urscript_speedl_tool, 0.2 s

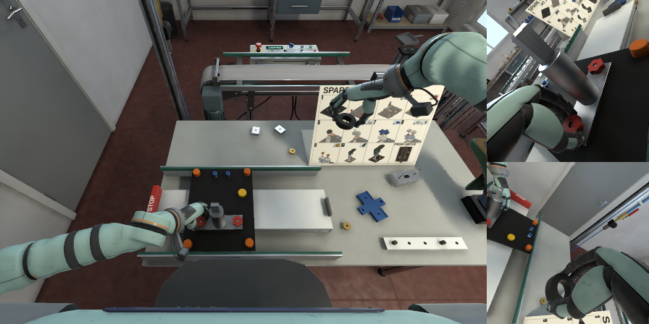R 251 376 384, 0 100 0, -87 0 50, 38, tips 13 13 104, 18 63 105, 3 64 105. L -126 628 216, 6 100 1, -54 4 -84, 24, tips 13 -21 104, 20 -57 106, 6 -58 105. Base. Head 0 54. Camera 717, 0 82 57, 100 0 0

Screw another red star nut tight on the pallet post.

speedl(in_tool([0.000, 0.000, 0.000, 0.00, 0.00, 0.00]), a=5) # right
rq_move(181) # right
set_thumb([0.000, 0.000, 0.000]) # right
set_index([0.000, 0.000, 0.000]) # right
set_middle([0.000, 0.000, 0.000]) # right
speedl(in_tool([-0.002, 0.004, -0.001, 0.00, -0.01, 1.47]), a=5) # left
rq_move(227) # left
set_thumb([-0.005, 0.037, 0.010]) # left
set_index([0.004, -0.024, 0.004]) # left
set_middle([0.001, -0.023, 0.007]) # left
set_base([0.000, 0.000, 0.00])
set_head([0.00, 0.00])
